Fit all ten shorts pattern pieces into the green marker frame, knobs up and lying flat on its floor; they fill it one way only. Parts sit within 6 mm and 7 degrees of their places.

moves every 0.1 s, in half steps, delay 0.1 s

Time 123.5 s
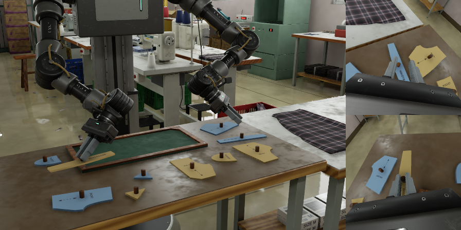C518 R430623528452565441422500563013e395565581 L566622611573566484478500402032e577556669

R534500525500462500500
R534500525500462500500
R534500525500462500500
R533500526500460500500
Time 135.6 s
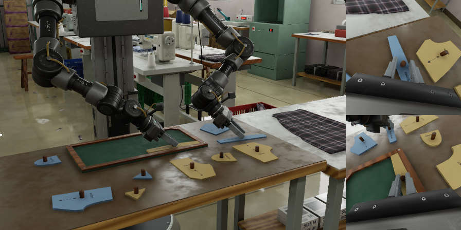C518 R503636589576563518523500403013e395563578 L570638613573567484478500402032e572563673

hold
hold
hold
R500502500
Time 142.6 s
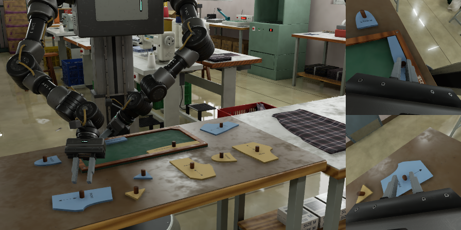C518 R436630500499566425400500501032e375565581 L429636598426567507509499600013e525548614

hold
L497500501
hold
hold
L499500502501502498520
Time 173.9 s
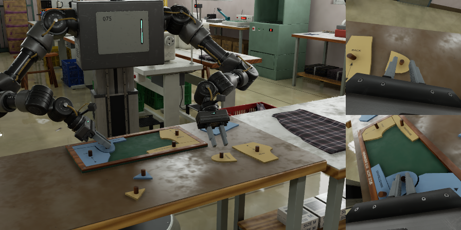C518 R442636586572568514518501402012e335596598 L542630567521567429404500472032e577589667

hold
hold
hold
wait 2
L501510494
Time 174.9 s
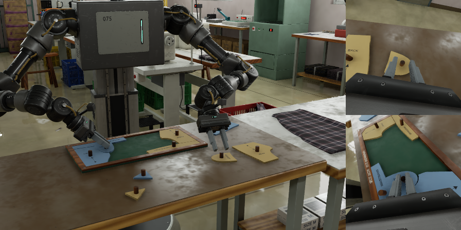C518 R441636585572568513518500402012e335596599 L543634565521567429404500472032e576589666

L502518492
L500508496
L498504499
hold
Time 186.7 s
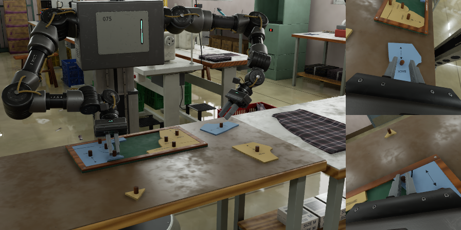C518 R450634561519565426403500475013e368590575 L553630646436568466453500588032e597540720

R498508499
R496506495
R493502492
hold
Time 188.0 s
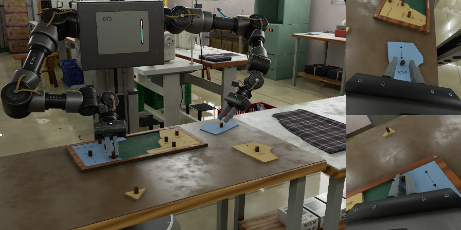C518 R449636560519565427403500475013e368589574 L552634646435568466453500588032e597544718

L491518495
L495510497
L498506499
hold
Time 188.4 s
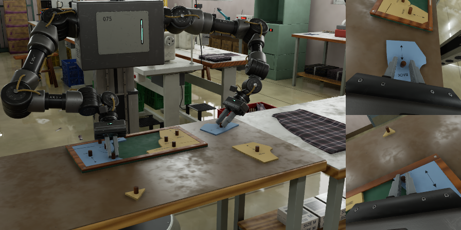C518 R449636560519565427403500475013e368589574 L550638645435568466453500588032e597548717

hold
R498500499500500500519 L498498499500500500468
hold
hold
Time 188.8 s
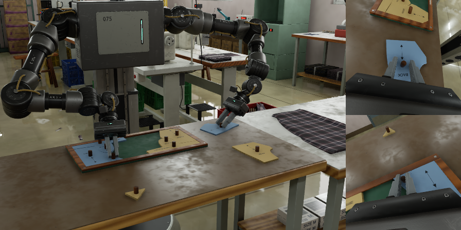C518 R449636560519565427403500475013e368589574 L550638645435568466453500588032e597548717

hold
hold
hold
R502496501 L500498500
R502478501 L500484500
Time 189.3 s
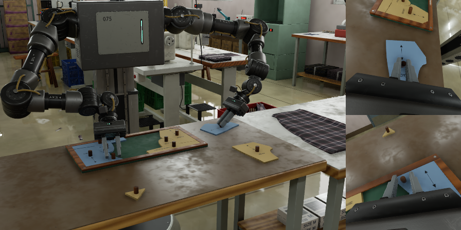C518 R449636560519565427403500475032e367589574 L550638645435568466453500588013e597548717

R500456500 L498468499
R497426498 L490448494500496500500
R492406490 L478438487500490500500
R482402480e481516521 L456444472500482500500
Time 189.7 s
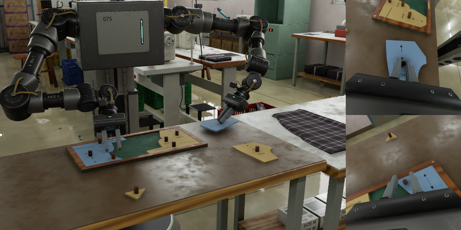C518 R449627560519565427403500475032e365593578 L549632644436568465452500588013e597544718

R470410471498498499538 L437458457500474500500
R460440470 L426478448499470502500
R449470472497498501500 L419490444499466502500
R438488483 L415498443500464500500
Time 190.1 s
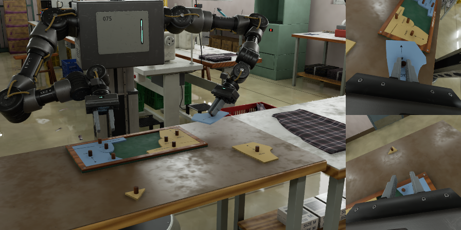C518 R444610555520566427404501474043e359596583 L538623636443569455438500578013e597544718

R431496495498498499500 L417498444498464499500e490586450
R427498506 L415498443498464499500
R431500515500498500500 L419498444500466500500
R452500514 L430500452500470500500
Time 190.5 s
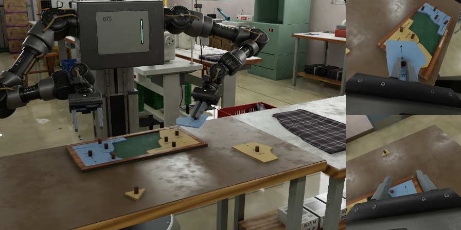C518 R430609554521565427404501473070e343592587 L520623624457568441420500559013e595562708

R474500508 L444500461500474500500e467578425
R484500507 L448500463500476500500e475550409
R491500504 L440500456500474500500e467546386
L425500449500468500500e435576381
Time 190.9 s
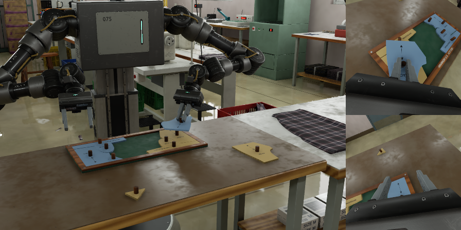C518 R423608556522565427404500472070e335589590 L506623615469568434409500542013e589579691

L418500445501466498500e390620410
L417500444501466498500e348644444
L418500445500464500500e331626441
L421498445500462500500e342580417
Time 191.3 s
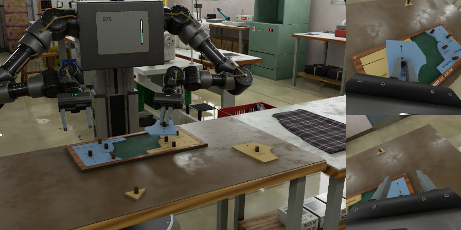C518 R422609556521565427404500472070e334589590 L490623603485569429402500520013e568600672

L420496442498462499500e359538400
L415502443501464498500e366518401
L420502446500466500500
L428508456500470500500
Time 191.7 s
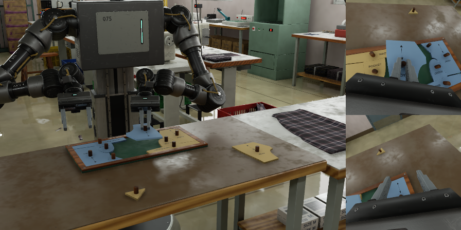C518 R422609556521565427404500472070e334589590 L473623591505568427400500493013e537611652

R501498503 L447524467500478500500
L466544478500486500500
L485548489500492500500
L495540497
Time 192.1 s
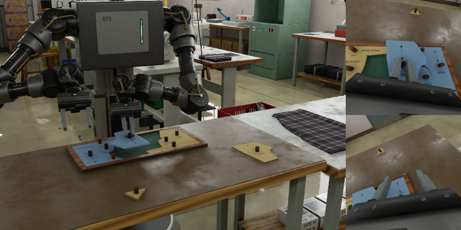C518 R422609556522565427404500472070e334589590 L461628584518568429403500475013e522608640

L499524502
L499510502
hold
hold
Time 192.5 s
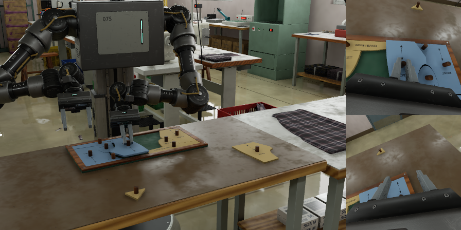C518 R422609556522565427404500472070e334589590 L460634583519568429403500474013e522607638

hold
L502500501
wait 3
L500502500
L499504502
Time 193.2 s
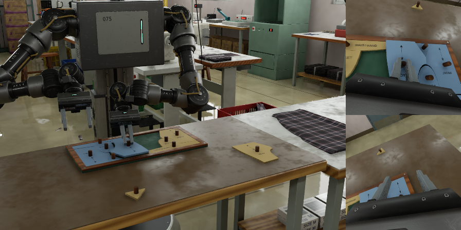C518 R422609556522565427404500472070e334589590 L460634583519568429403500474013e522607638

L499506502
L500508500
L500508500
L500506500
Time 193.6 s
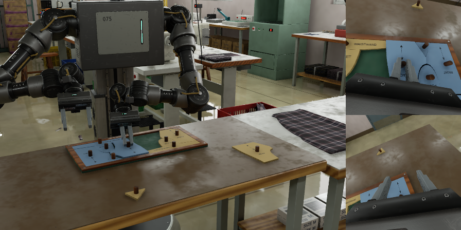C518 R422609556522565427404500472070e334589590 L460635583519568429403500474013e522606637

L499504497
L498504496
hold
hold
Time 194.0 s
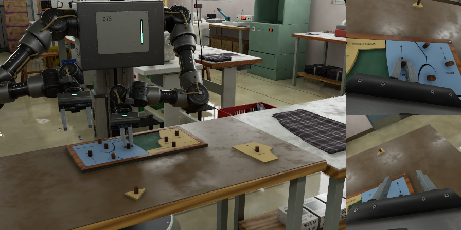C518 R422609556522565427404500472070e334589590 L460636583519568429403500474013e522606637

L500500500
hold
L501500498502500501519
hold
L500500500500500500500
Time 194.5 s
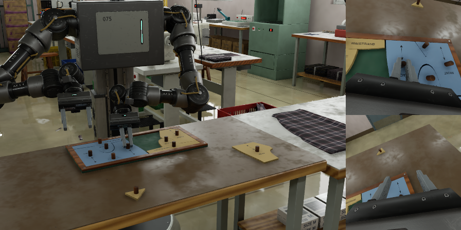C518 R422609556522565427404500472070e334589590 L460636583519568430403500474013e522606637

hold
L500500500
hold
L502498501
L502484501
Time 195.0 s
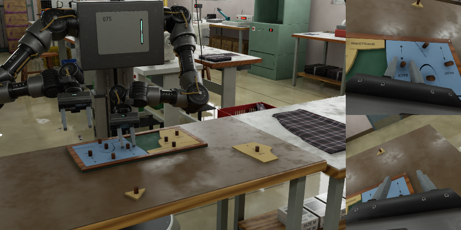C518 R422609556522565427404500472070e334589590 L460636583519568429403500474032e522606637

L500466500
L500452493
L503450483500502500500
L507466460498508499500
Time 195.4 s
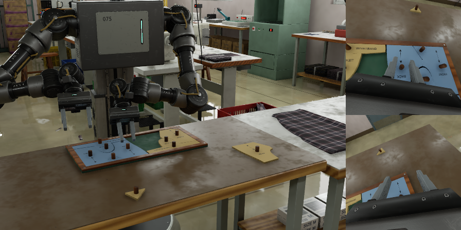C518 R422609556522565427404500472070e334589590 L460629582519568430403500474032e521608639

L512486435498510499500
L518498413498512499500
L521500401497516501500
L521500396497518501500
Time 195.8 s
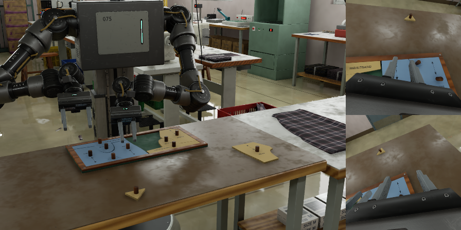C518 R422609556521565427404500472070e334589590 L462626567514568428402500482032e522604635

L522498395497518501500
L521498396499518502500
L522498395499516502500e524432451
L521500396498516499500e515436458
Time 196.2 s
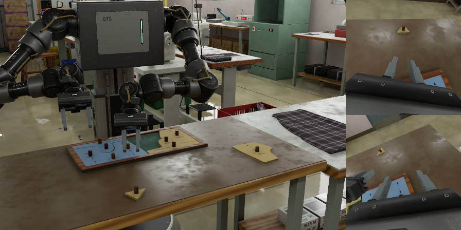C518 R422609556521565427404500472070e334589590 L467626545504567426400500494032e530590623

L519500395497518501500e504440461
L519500395497518501500
L520504398499518502500
L520508403497516501500
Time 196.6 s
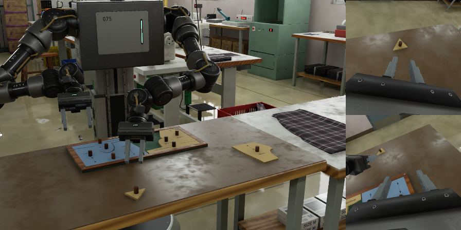C518 R422609556521565427404500472070e334589590 L471626523496566425400500506032e530578614

L517512415497514501500
L512512435497510501500
L507508460499506502500
L504504481500504500500
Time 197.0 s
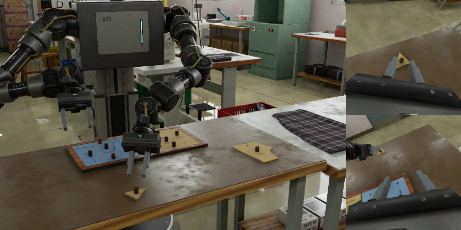C518 R422609556521565427404500472070e334589590 L474629507489565425401500515032e523571609

L503504495
hold
hold
hold
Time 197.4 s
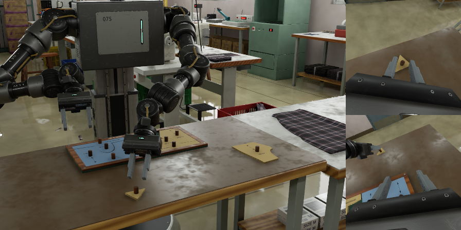C518 R422609556522565427404500472070e334589590 L474629505488565425401500516032e520570608

L499510497
L498522492
L496530486
L496530486
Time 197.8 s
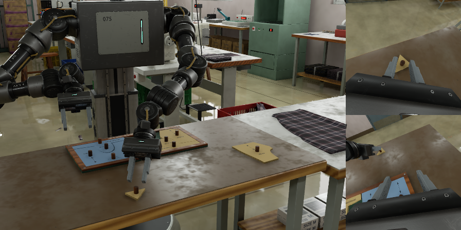C518 R422609556521565427404500472070e334589590 L474633504488565425401500516032e518571608

L497524489
L500518493
L500510496
L499506497
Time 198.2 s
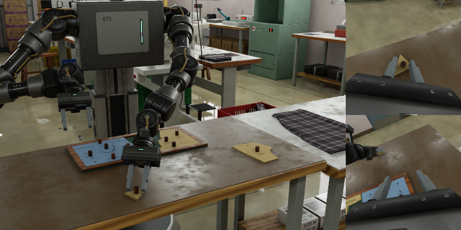C518 R422609556522565427404500472070e334589590 L474637502488565425401500516032e511572608

hold
hold
hold
L502500501500500500468
hold
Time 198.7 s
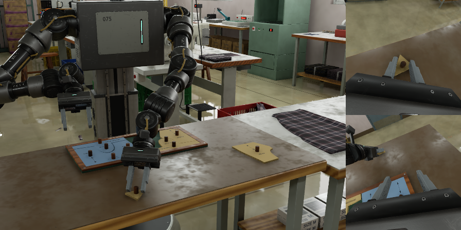C518 R422609556522565427404500472070e334589590 L474638502488565425401500516032e509572608

hold
hold
hold
hold
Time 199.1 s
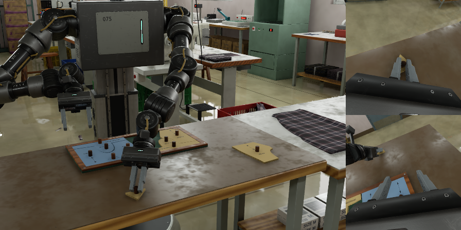C518 R422609556522565427404500472070e334589590 L474638502488565425401500516013e509572608

L500490500
L500476500
L501458505499502502500
L503442515499506502500
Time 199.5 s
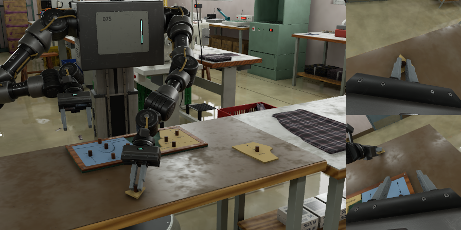C518 R422609556522565427404500472070e334589590 L474636502488565425401500516012e511571607

L501438533500516500500
L501448554500526500500
L503466571500534500500
L504484581500538500500
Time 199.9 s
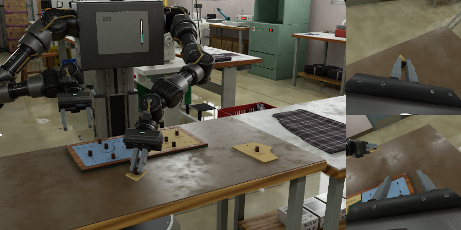C518 R422609556522565427404500472070e334589590 L474624508480565426403500526012e527568609

L504498588502540501500
L503502590502542501500
L502502587502542501500
L502502587502542501500
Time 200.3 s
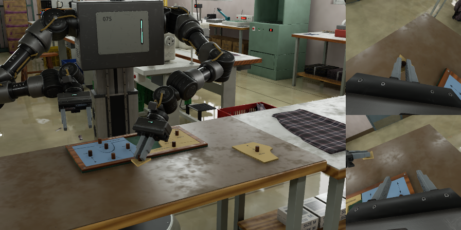C518 R422609556522565427404500472070e334589590 L475622526461565435414500551012e546568616

L503502590502542501500
L503502590500540500500
L502500592500542500500
L503500590502542501500
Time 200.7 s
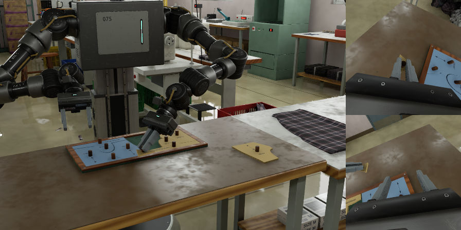C518 R422609556522565427404500472070e334589590 L475622544444565448432501574012e559567623

L505500591502542501500
L504500588502542501500
L503500590502542501500
L503500590502540501500
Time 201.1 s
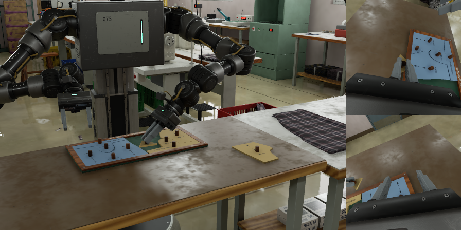C518 R422609556522565427404500472070e334589590 L476622563432565467457500590012e567564629

L505502591500542500500
L506500589499542502500
L506500589502542501500
L506500589502540501500
